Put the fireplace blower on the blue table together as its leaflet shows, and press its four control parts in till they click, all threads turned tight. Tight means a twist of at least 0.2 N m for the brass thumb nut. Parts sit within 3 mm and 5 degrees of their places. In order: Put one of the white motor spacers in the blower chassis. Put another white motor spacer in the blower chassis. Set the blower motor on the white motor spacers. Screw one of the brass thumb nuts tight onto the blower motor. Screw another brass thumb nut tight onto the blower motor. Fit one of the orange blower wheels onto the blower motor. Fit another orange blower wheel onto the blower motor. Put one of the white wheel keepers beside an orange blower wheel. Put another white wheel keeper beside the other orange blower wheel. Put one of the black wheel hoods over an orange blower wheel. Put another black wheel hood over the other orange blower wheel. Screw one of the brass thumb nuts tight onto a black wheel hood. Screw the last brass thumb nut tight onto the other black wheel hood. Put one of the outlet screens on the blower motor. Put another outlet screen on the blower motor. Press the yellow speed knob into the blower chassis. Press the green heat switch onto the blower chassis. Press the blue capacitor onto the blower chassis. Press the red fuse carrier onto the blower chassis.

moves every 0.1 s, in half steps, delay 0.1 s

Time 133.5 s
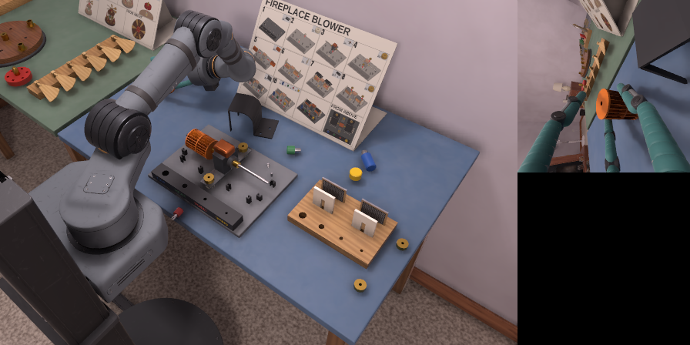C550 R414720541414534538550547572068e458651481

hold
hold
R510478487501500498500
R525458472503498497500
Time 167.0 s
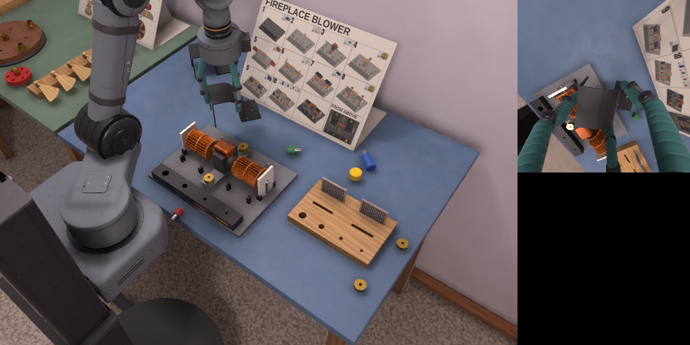C550 R467698482501600502531498595088e433601444

R433472428495422502500
R437502434497442503500
R460526457497466501500
R484538482497486501500
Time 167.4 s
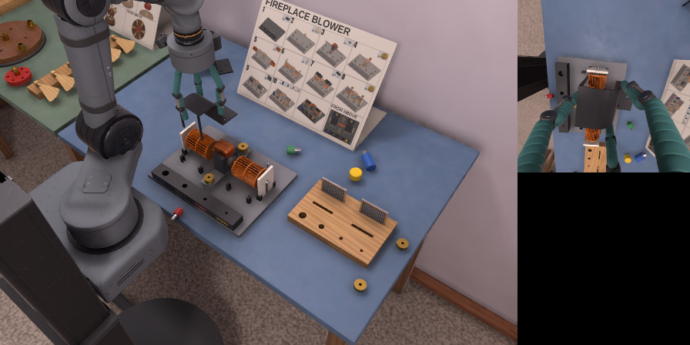C550 R454694469501600501482499598088e420596428

R497528497
hold
hold
hold
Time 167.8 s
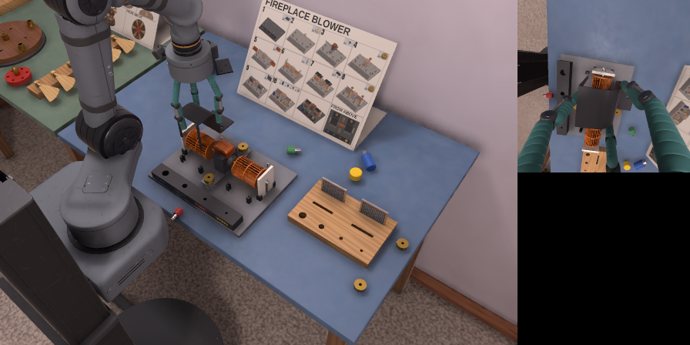C550 R452699467500600500476500597088e420596429

hold
hold
hold
R500514500
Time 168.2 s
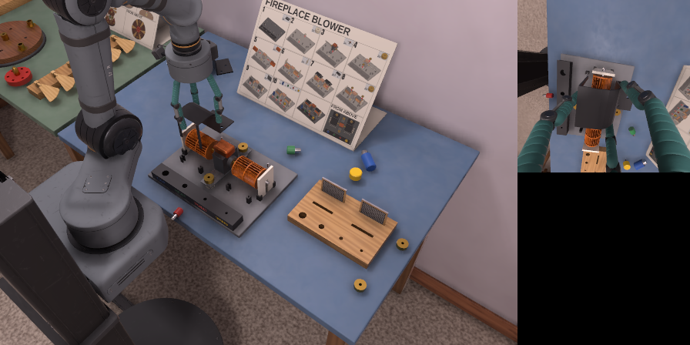C550 R452699467500600500476500597088e420596429

R501528503
R501536503503500499500
R500536500
R499536497
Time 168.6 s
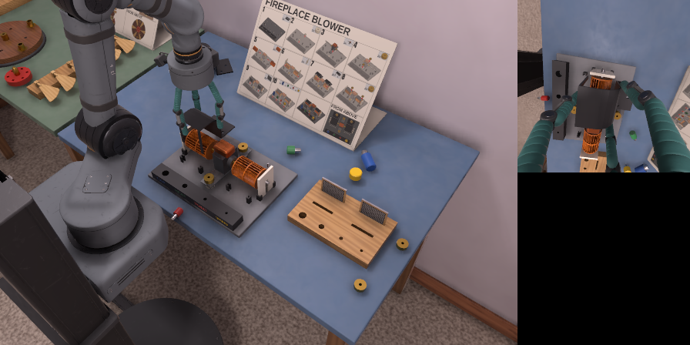C550 R452706467501600501476499597088e422596431

R500538500
R502534501
R500528500
R498516499500500500500
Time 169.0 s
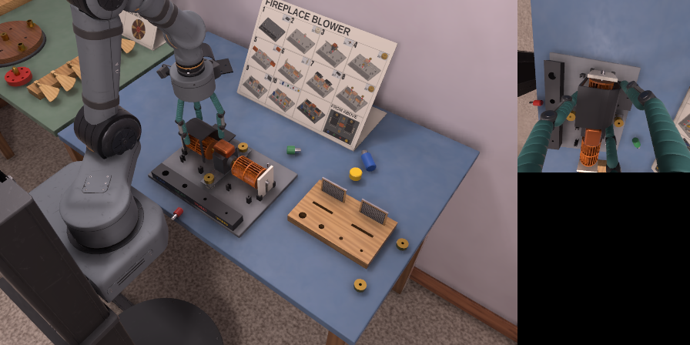C550 R453714467501600501476499597088e425597436

hold
hold
hold
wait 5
R501502498501498498500
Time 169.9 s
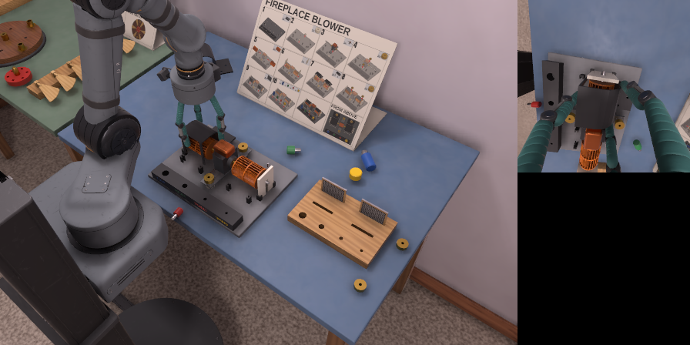C550 R452715467501600501476499597088e426598437

R501506498
R500510500
R500512500
R500512500
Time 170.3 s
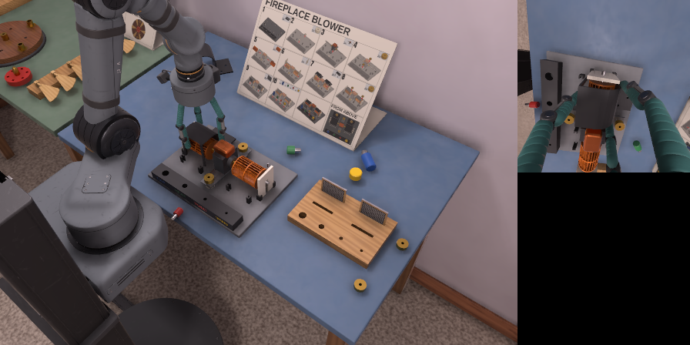C550 R452717467501600501475499597088e427598437

R500510500
R500510500
R500510500
R500508500
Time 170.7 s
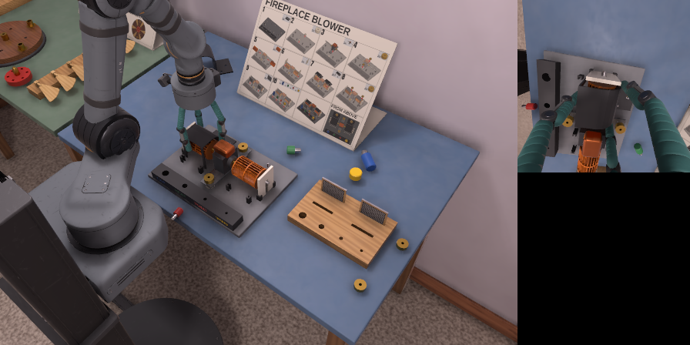C550 R452719467501600501475499597088e428599439

hold
hold
R500500500500502500510
hold
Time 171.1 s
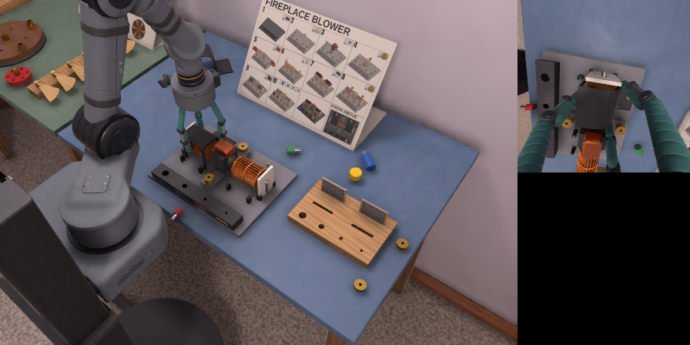C550 R452720467502600501475499597088e429599440

hold
hold
hold
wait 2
R500480500
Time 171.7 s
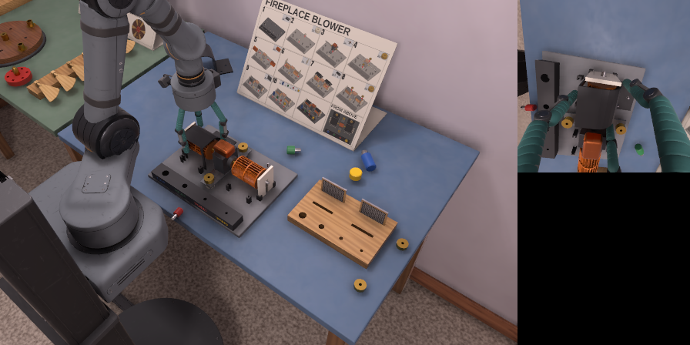C550 R452720467502600501476499597099e429599440

R500460500
R500444500e467490471
R500438500
R498446499
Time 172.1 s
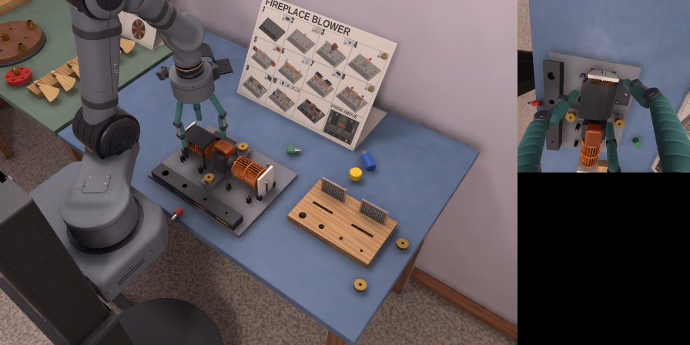C550 R452712467502600501476499597099e424597435

R500464500
R502484501
R500496500
R500500500
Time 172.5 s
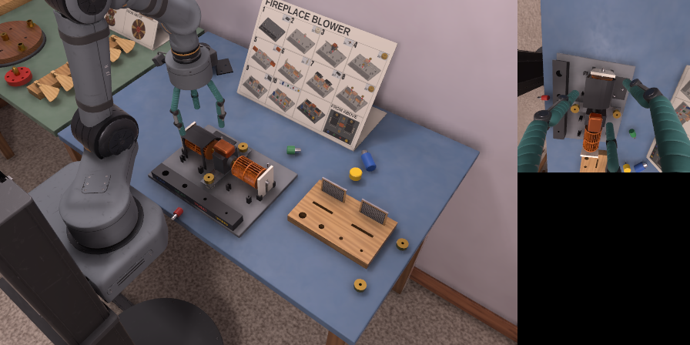C550 R452703467502600501476499597099e420596430

hold
B500501500
B500507500
B500518500
B500531500
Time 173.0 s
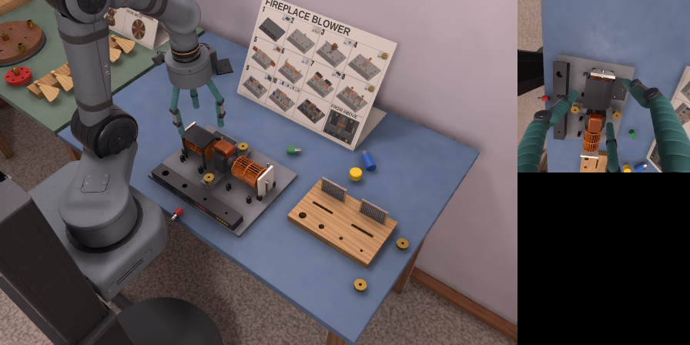C550 R451703468501600501476499597099e419596431

B500543500
B500552500
B500558500
B499561499
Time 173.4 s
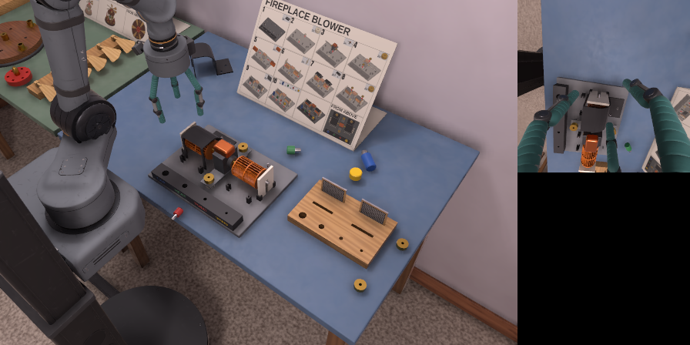C550 R435703480501600501476499597099e405596442

B499562499
B500559500
B500554500
B500546500
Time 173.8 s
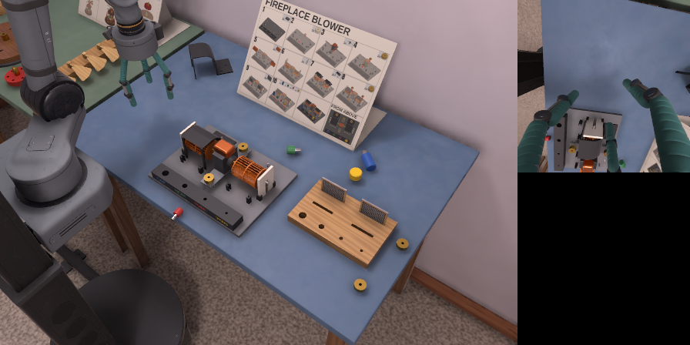C550 R416703495502600501476499597099e384596459

B500536500
B500524500
B500511500
hold
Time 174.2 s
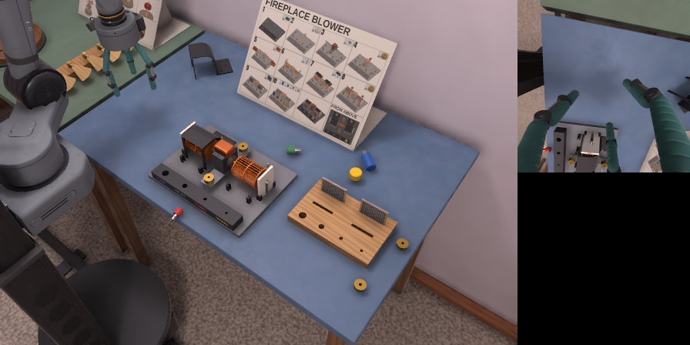C550 R403703506502600501476500597099e371596469

hold
hold
hold
hold
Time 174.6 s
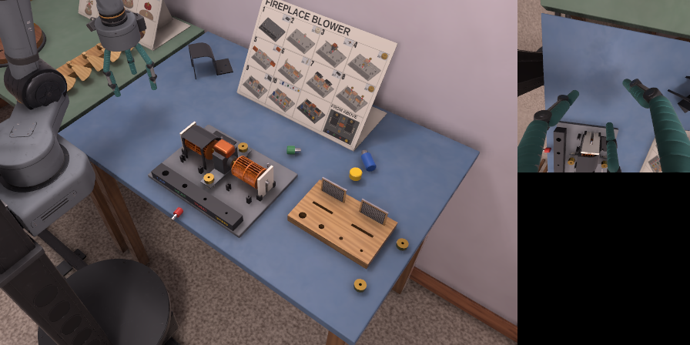C550 R404703505502600501476499597099e371596469

hold
R515500521500500500507
R532498546500502500500
R553498570499508502500
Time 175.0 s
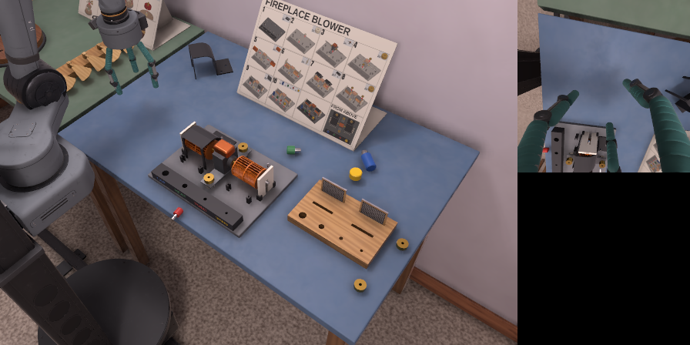C550 R405703509502600501476499597099e372596471

R565498586500514500500
R569498594500518500500
R568498596502522501500
R570498597502524501500
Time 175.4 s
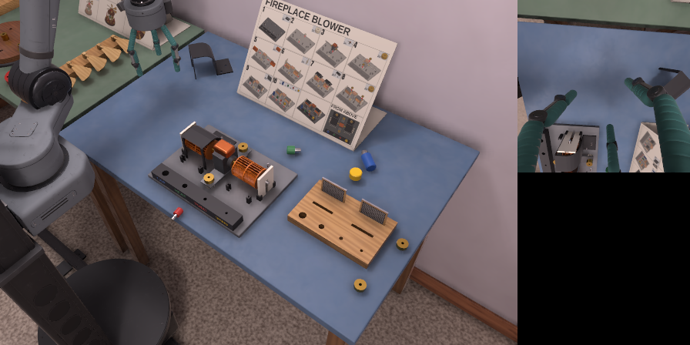C550 R419702528501600499488501599106e385602485

R570498597503524499500
R570502597503522499500
R569504594503520499500
R561510582504514500500
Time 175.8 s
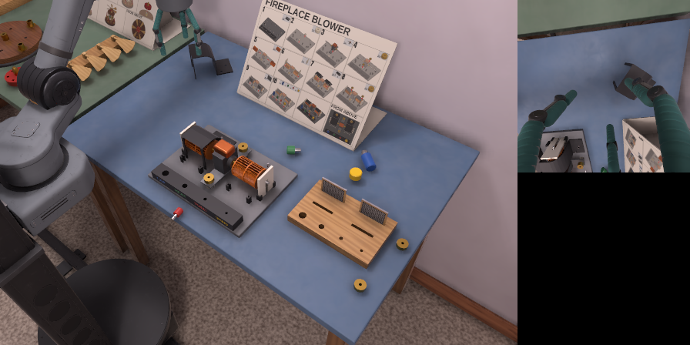C550 R434702549500600498505502600106e400615501

R551516569504510500500
R539520556503506499500
R526530535
R514530519
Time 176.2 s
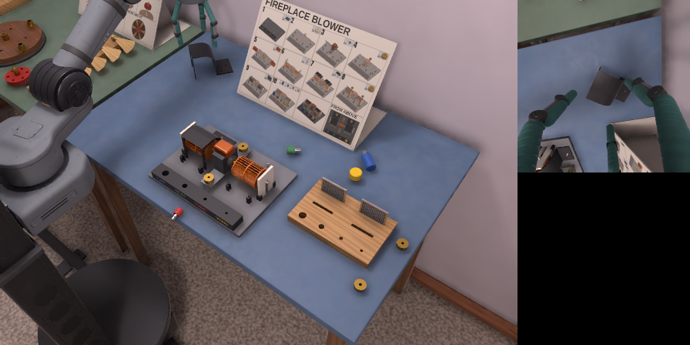C550 R444705562500600499512501599106e413634513

R505514509
hold
R502500501
hold
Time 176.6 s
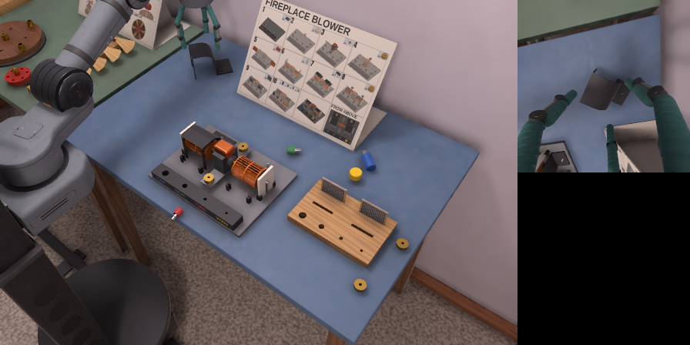C550 R445709564500600499512501599106e415638514

hold
hold
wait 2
R500516500
R499532497502502501500
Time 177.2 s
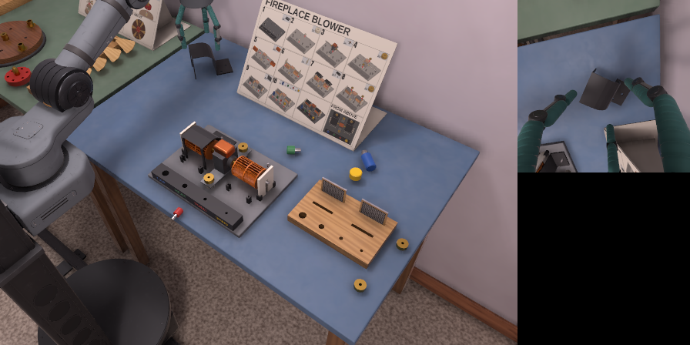C550 R446709564500600500512500599106e415638514

R499540497
R501540498
R500538500
R502534501500500500471
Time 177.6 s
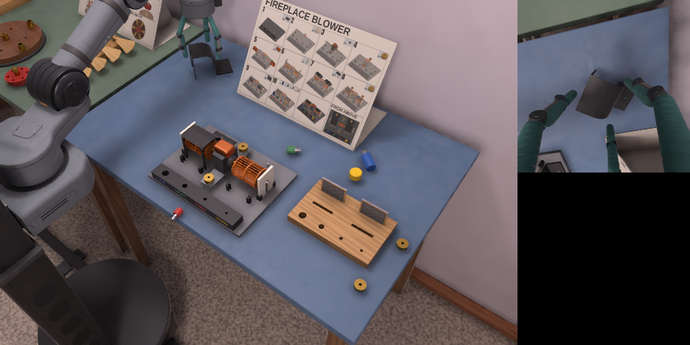C550 R445718564500600500513500599106e414638514

R500520500
R500508500
R500500500
hold
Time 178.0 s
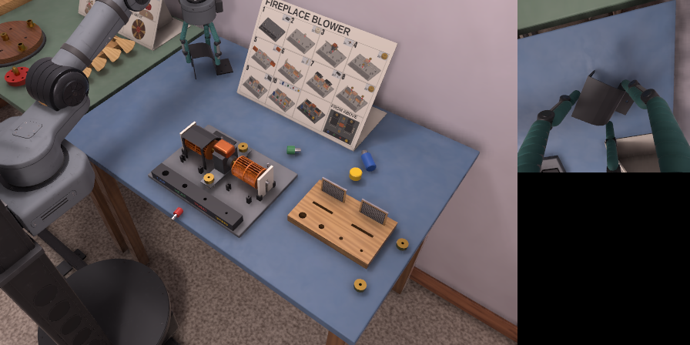C550 R445722564499600500513500599090e414640515

hold
hold
hold
R494476493
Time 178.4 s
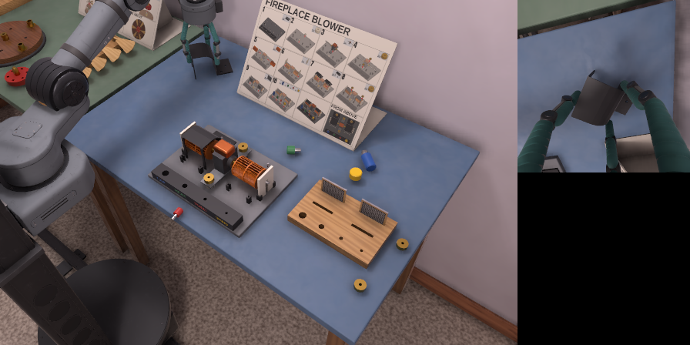C550 R445722564500600500513500599089e414640515

R489446485
R479418472
R467410460
R451436442e455410448
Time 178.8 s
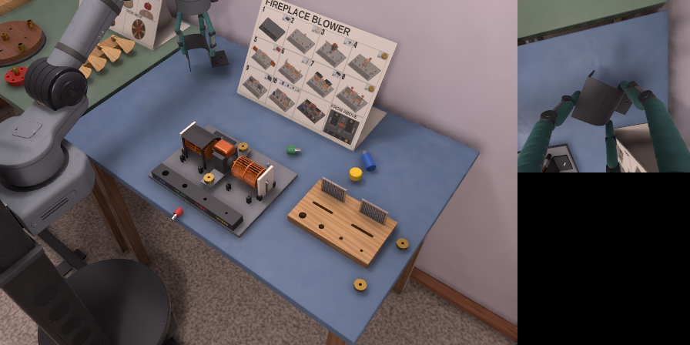C550 R442709559500600501513499599088e411631511

R440472427
R449492435
R464498457
R483500480
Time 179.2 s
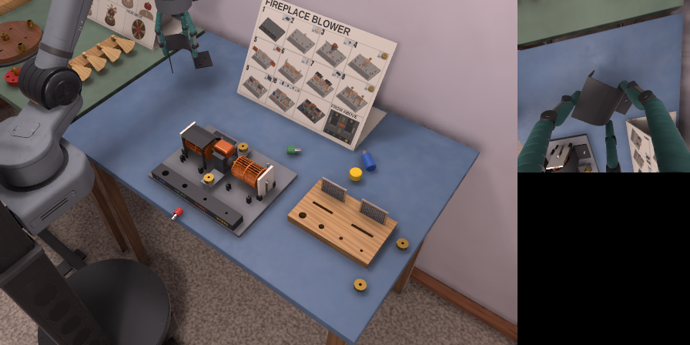C550 R432703547500600502513498599088e400613500

hold
hold
hold
hold
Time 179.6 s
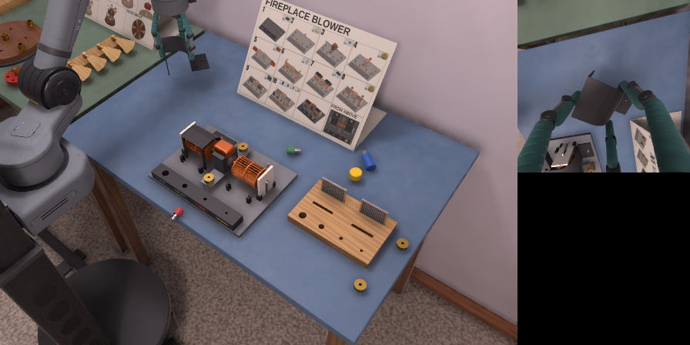C550 R430703544499600500513500599088e399612498

hold
B500496500
B500488500
B500475500
B500463500
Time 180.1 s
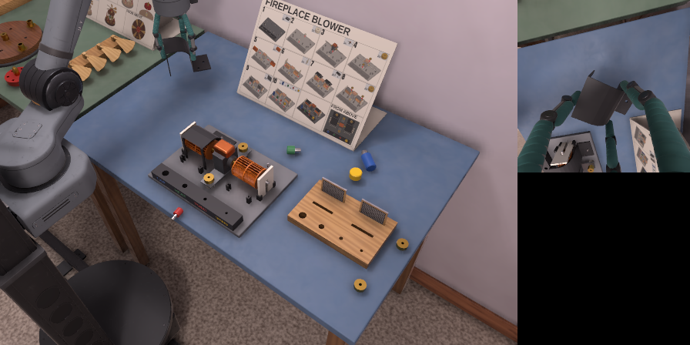C550 R432703542500600500513500599088e400612497

B500452500
R503500497 B500445500
B501440500
B501438500
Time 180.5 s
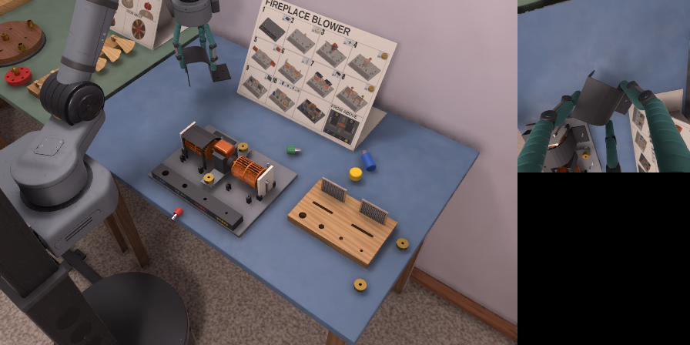C550 R449703528500600500513500599088e416612485

B500439500
B500443500
B500450500
B500459500
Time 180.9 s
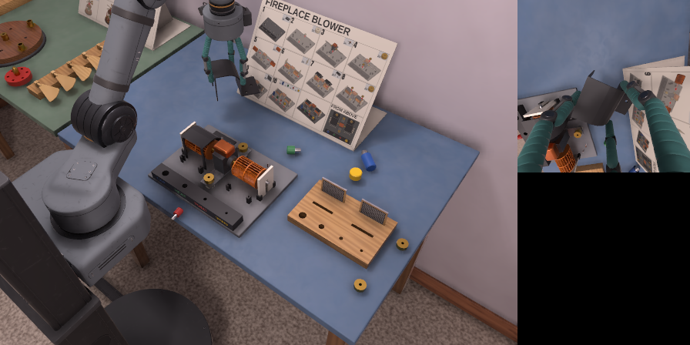C550 R470703512499600501513499599088e437612468

B500470500
B500482500
hold
hold
